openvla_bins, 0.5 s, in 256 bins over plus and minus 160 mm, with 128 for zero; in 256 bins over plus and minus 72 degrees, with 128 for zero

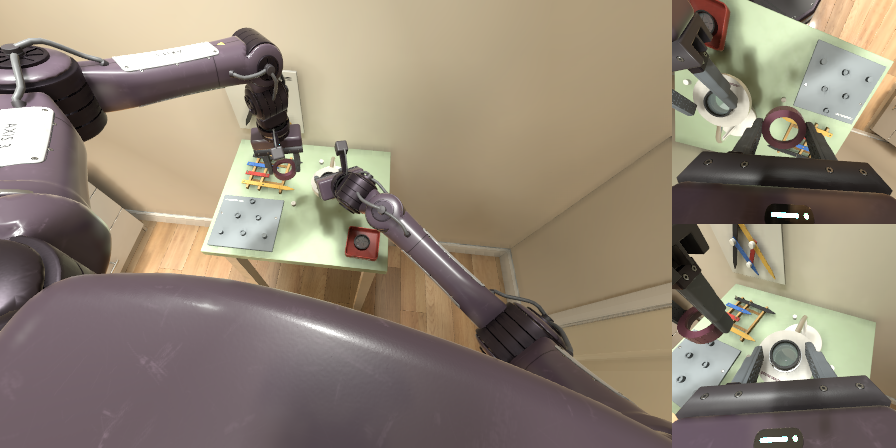R -17 -128 746, -29 -32 90, 93 -33 18, 60. L -135 -147 721, 0 47 88, -99 11 -6, 59. Camera 757, 0 -47 -88

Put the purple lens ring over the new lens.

156 179 78 133 126 129 138 160 128 130 128 128 128 115
